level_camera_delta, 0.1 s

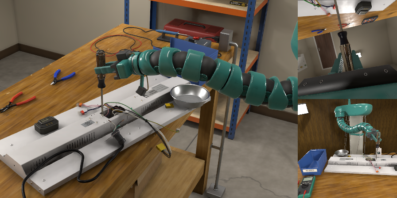R -131 580 1220, -86 32 40, -42 -1 -91, 25. Camera 808, 2 49 87, 100 -3 0

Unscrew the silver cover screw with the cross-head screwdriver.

R498505503501490498475
